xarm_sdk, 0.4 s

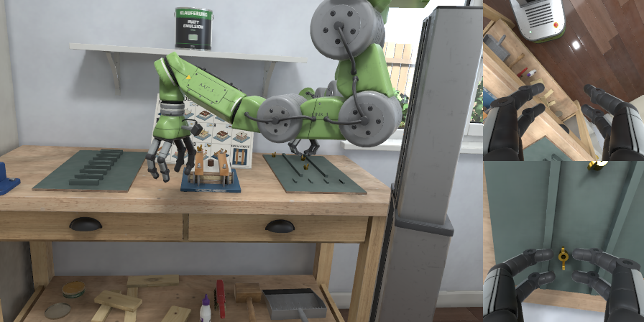R 278 -679 911, 0 0 -100, 81 59 0, 24, tips 19 -20 130, 18 20 130, -18 20 131, -18 -20 131. L 482 126 1024, 0 -1 -100, 25 97 -1, 60, tips 18 38 147, 18 -38 147, -18 -38 146, -18 38 146. Base. Camera 20 953 1323, 30 -91 -27, -94 -33 6
right.set_servo_cartesian([278.3, -679.3, 910.5, -179.8, 0.1, 126.3])
right.set_gripper_position(164)
right.move_thumb(18.9, -20.3, 130.4)
right.move_index(18.4, 20.0, 130.2)
right.move_middle(-18.4, 19.6, 130.6)
right.move_ring(-18.4, -20.3, 130.6)
left.set_servo_cartesian([482.1, 126.3, 1023.7, -179.7, 0.2, 165.6])
left.set_gripper_position(401)
left.move_thumb(18.4, 38.0, 146.7)
left.move_index(18.4, -37.5, 146.6)
left.move_middle(-18.4, -38.0, 146.4)
left.move_ring(-18.4, 37.8, 146.3)
base.move(0.0, 0.0, 0.0)

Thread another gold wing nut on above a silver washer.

right.set_servo_cartesian([278.9, -678.3, 909.5, -179.8, 0.1, 126.3])
right.set_gripper_position(160)
right.move_thumb(18.9, -18.3, 130.3)
right.move_index(18.4, 19.3, 130.4)
right.move_middle(-18.4, 18.1, 130.5)
right.move_ring(-18.4, -18.9, 130.5)
left.set_servo_cartesian([482.3, 126.3, 1023.6, -179.6, 0.3, 165.6])
left.set_gripper_position(405)
left.move_index(18.4, -37.7, 146.2)
left.move_middle(-18.4, -38.0, 146.0)
left.move_ring(-18.4, 38.0, 146.1)
base.move(-0.1, 0.1, 0.0)
